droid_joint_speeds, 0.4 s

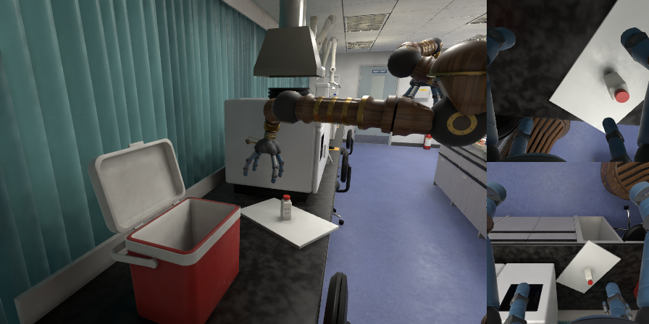R joints -42 110 71 110 64 100 17, 573 -365 630, 0 0 -100, 0 100 0, 195, tips 0 -110 179, 109 0 179, 0 109 179, -109 0 179. L joints 35 93 -104 66 -90 82 31, 854 352 318, 2 17 -99, 100 0 2, 178, tips 0 99 179, 98 0 179, 0 -99 180, -99 0 179. Torso joints 481. Camera -305 993 737, 88 -40 -26, -42 -91 0

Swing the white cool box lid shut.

[0.00, 0.00, 0.00, 0.00, 0.00, 0.00, 0.00, 0.00, 0.000, 0.000, 0.000, 0.000, 0.000, 0.000, 0.000, 0.000, 0.000, 0.000, 0.000, 0.000, 0.30, 0.25, 0.00, 0.18, -0.02, 0.10, -0.42, 0.00, 0.000, 0.016, -0.001, 0.012, 0.000, 0.000, 0.000, -0.009, 0.000, -0.010, 0.000, 0.000, 0.000]
